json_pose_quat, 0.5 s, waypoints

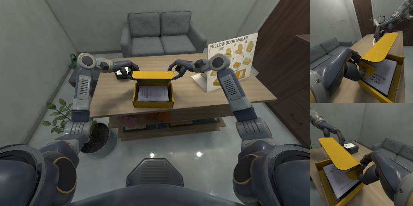R 570 -94 164, -2 53 -85, 82 49 29, 17, tips 14 31 123, 23 64 124, 6 62 123, -10 40 59, -21 40 53. L 570 109 159, -4 -53 -85, -74 58 -33, 20, tips 14 -34 122, 21 -70 125, 4 -67 124, -12 -66 121, -28 -68 109. Base. Head 0 54. Camera 105 0 553, 58 0 -82, 0 -100 0
{"right": {"position": [0.570, -0.094, 0.164], "rotation": [0.136, -0.442, -0.853, -0.242], "gripper": 0.017, "thumb": [0.014, 0.031, 0.123], "index": [0.023, 0.064, 0.124], "middle": [0.006, 0.062, 0.123], "ring": [-0.010, 0.040, 0.059], "little": [-0.021, 0.040, 0.053]}, "left": {"position": [0.570, 0.109, 0.159], "rotation": [0.129, 0.384, -0.881, 0.246], "gripper": 0.020, "thumb": [0.014, -0.034, 0.122], "index": [0.021, -0.070, 0.125], "middle": [0.004, -0.067, 0.124], "ring": [-0.012, -0.066, 0.121], "little": [-0.028, -0.068, 0.109]}, "base": [0.000, 0.000, 0.000], "head": [0.000, 0.951]}

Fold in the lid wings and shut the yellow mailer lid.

{"right": {"position": [0.540, -0.092, 0.136], "rotation": [0.085, -0.426, -0.862, -0.260], "thumb": [0.014, 0.031, 0.122], "index": [0.023, 0.066, 0.124], "middle": [0.006, 0.061, 0.122], "ring": [-0.010, 0.040, 0.060], "little": [-0.021, 0.040, 0.054]}, "left": {"position": [0.545, 0.109, 0.125], "rotation": [0.085, 0.370, -0.887, 0.263], "gripper": 0.018, "thumb": [0.015, -0.037, 0.122], "index": [0.021, -0.071, 0.125], "middle": [0.004, -0.067, 0.123], "ring": [-0.013, -0.068, 0.121], "little": [-0.028, -0.070, 0.109]}}
